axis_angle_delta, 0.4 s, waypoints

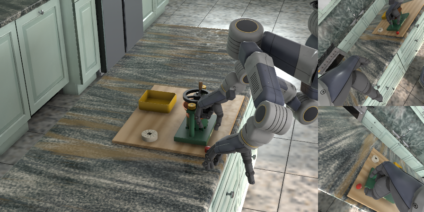R 450 -85 997, 0 0 -100, 98 -18 0, 21, tips 15 21 125, 15 72 126, 6 43 74, -10 41 66, -22 40 60. L 368 291 1084, 0 0 -100, -82 57 0, 96, tips 15 12 123, 21 -105 124, 4 -106 125, -13 -107 122, -28 -104 102. Base. Camera 384 1392 1865, 14 -87 -47, -99 -14 -3

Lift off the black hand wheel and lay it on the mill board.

right position: 0.3 -0.6 7.9; rotation: 0.15 0.91 0.39 0.2; gripper: 2.1; thumb: 0.0 -0.1 0.0; index: 0.0 0.0 0.0; middle: 0.0 0.0 0.0; ring: 0.0 0.1 0.0; little: 0.1 -0.1 -0.1
left position: 0.0 -0.1 0.0; rotation: -0.12 0.53 -0.84 0.8; thumb: 0.0 0.0 0.0; index: 0.0 0.0 0.0
base: 0.0 0.0 0.0
